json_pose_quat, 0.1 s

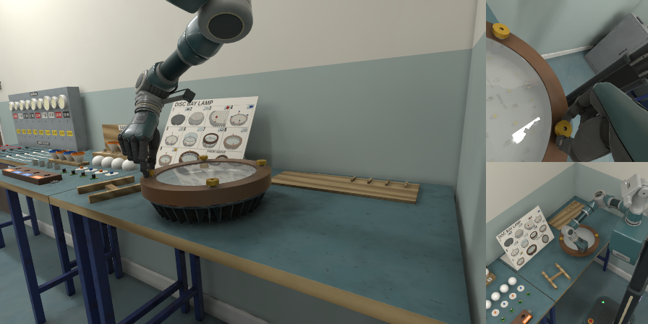R 356 -41 102, 0 0 -100, -91 -42 0, 8, tips 12 31 124, 16 64 125, 7 45 63, -11 43 56, -22 42 51. Base. Camera -85 -577 249, 83 52 -21, 52 -85 -5
{"arm": {"position": [0.356, -0.041, 0.102], "rotation": [0.001, 0.841, -0.540, -0.002], "gripper": 0.008, "thumb": [0.012, 0.031, 0.124], "index": [0.016, 0.064, 0.125], "middle": [0.007, 0.045, 0.063], "ring": [-0.011, 0.043, 0.056], "little": [-0.022, 0.042, 0.051]}, "base": [0.000, 0.000, 0.000]}

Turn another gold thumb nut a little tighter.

{"arm": {"position": [0.356, -0.041, 0.100], "rotation": [0.001, 0.838, -0.545, -0.002], "gripper": 0.000, "thumb": [0.017, 0.042, 0.121], "index": [0.017, 0.053, 0.122]}}
